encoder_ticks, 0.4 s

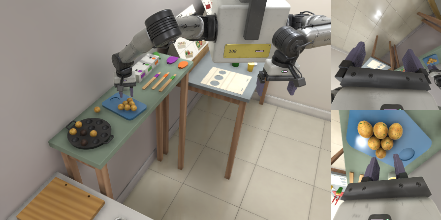R joints 116 19 116 130 -89 -49 31, 182 -553 997, 0 0 -100, 10 -99 0, 37. L joints 114 14 -97 90 114 -89 75, 493 -12 1230, 0 0 -100, 0 -100 0, 94. Torso joints 549. Base. Camera 1282 -386 1793, -77 1 -63, 1 100 0
3368,2261,3365,3522,1032,1495,2406,37,3350,2207,940,3077,3341,1038,2899,94,549,0,0,2048

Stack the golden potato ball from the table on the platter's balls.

3342,2294,3349,3331,904,1460,2386,37,3350,2207,940,3076,3341,1038,2898,94,549,0,0,2048
